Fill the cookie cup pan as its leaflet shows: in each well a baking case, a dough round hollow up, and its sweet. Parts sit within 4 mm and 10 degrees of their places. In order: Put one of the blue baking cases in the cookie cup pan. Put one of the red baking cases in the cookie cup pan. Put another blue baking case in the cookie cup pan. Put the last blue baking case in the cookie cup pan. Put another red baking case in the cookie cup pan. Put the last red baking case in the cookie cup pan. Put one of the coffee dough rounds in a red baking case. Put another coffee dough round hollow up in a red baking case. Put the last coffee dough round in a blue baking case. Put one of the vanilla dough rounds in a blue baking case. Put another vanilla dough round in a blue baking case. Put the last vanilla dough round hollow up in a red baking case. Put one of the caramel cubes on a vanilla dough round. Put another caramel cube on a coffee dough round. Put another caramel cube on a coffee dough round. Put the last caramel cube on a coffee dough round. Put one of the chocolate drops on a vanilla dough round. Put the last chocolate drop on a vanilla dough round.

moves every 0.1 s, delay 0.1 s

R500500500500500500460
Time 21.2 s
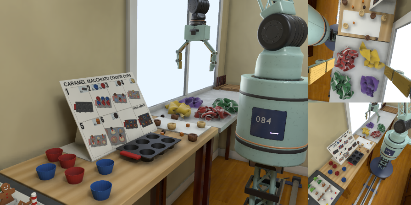C512 R559532619500600500415500552176e586339581

R498500496500500500460
R495499490500500500460
R490497481500500500460
R485496474500500500460
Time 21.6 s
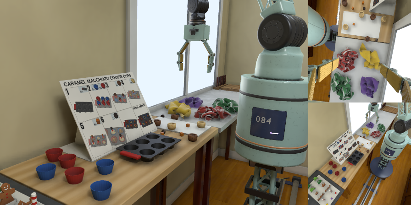C512 R557532615500600500415500552139e584338578

R480496464500500500460
R476495456499500500460
R473493452499500501460
R473494451499499501460
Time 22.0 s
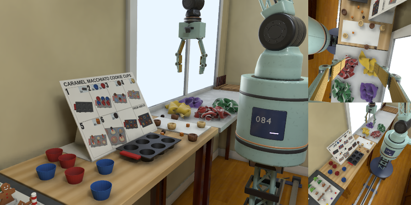C512 R547529597501600502415500553097e579336565

R473494451498499501473
R473494451
R474494451
R474494451497500502500
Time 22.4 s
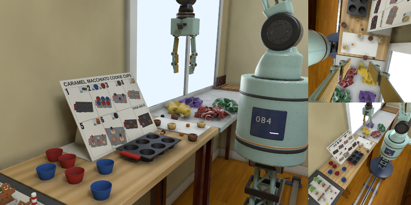C512 R536527576502600503415500552070e575334551

R474494451
R474494451
R473495451
R473495451
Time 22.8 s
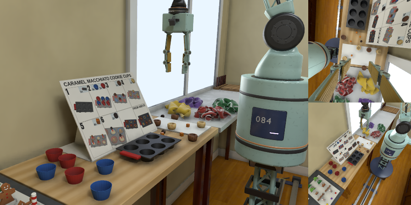C512 R525524555501600504415499552070e572333538

R473494450
R473494449
R472494447
R470494445
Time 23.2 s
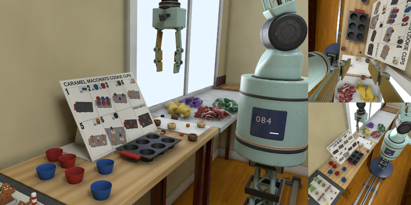C512 R514521534501600504415499552070e569333526

R469493443
R468493442
R468493442
R468493441
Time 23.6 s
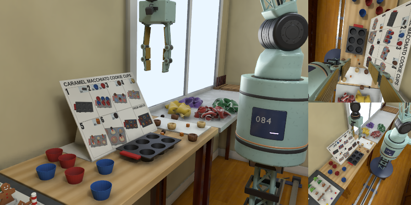C512 R501518509501600504415499552070e564335513

R468493441
R467493442
R467493442
R468494441
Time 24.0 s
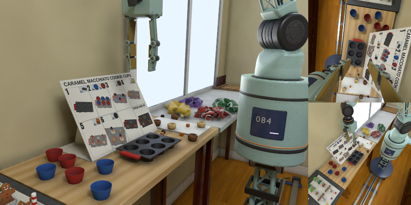C512 R487515484501600503415499552070e558339501

R468493441
R468493442
R469494445
R472497450
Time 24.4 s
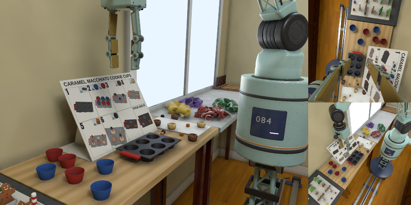C512 R473512456501600503415499552070e551344489

R476500458
R480503465
R486507475
R491509486
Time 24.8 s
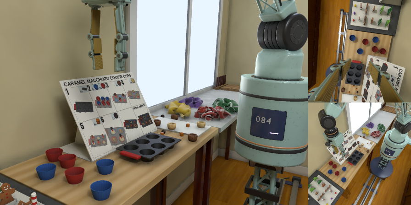C512 R467513444501600502415500552070e545350481

R495508494
hold
hold
hold
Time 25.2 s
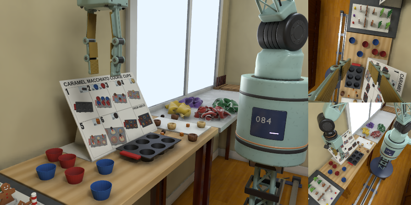C512 R466515442500600501415500552070e544351480

hold
hold
R499503500
R500508500e500508501
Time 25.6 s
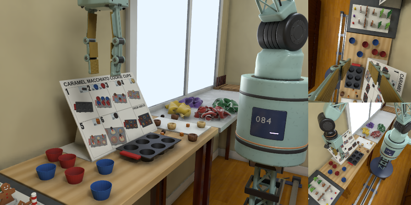C512 R466515442500600500415500552070e544351480

R500513499e501514501
R500517500e501519501
R499520500e500520500
R500526500e497523499
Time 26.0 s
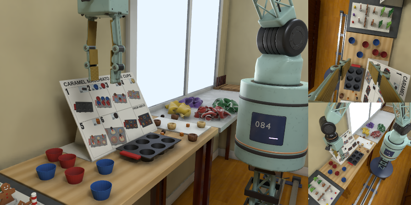C512 R466523442500600500415500552070e544358480

R500527500e497523499
R500523500e499522500
R500520500e501520501
R500520500e501520501
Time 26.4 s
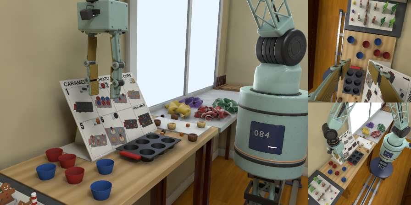C512 R466533442500600500415500552070e543368480

R500522500e500521500
R500522500e500521500
R500520500e500520501
R500519500e501520501
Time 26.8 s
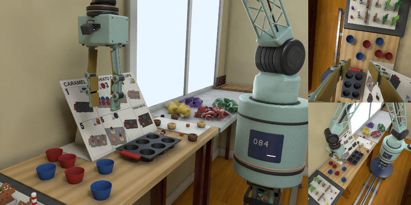C512 R465542442500600500415500552070e543377480

R500520500e501521501
R500522500e500522500
R500522500e500521500
R500521500e500521500
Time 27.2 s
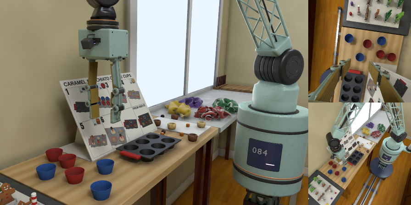C512 R465552442500600500415500552070e543386480

R500521500e500521500
R500521500e500521500
R501521500e500521500
R500521500e500521501
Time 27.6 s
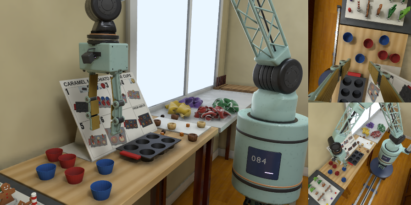C512 R466561442500600500415500552070e543395480

R500521500e500521501
R500520500e500521501
R500519500e501520501
R500517500e502519501
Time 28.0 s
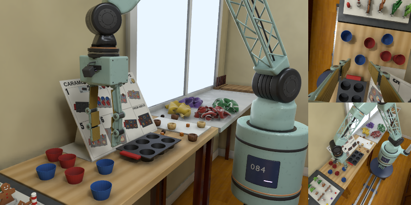C512 R466570442500600500415500552070e543404480

R500512500e503516502
R500507499e502509501
hold
hold
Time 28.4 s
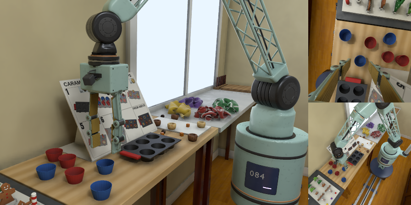C512 R466573442500600500415500552070e544409480

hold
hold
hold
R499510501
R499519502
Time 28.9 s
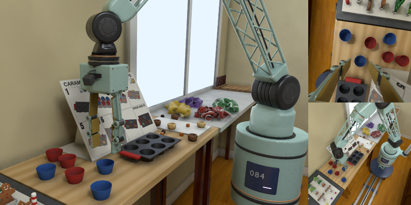C512 R466574442500600500415500552070e543409480

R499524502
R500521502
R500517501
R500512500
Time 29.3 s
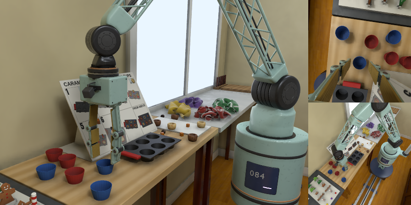C512 R465583443500600500415500552070e538413478

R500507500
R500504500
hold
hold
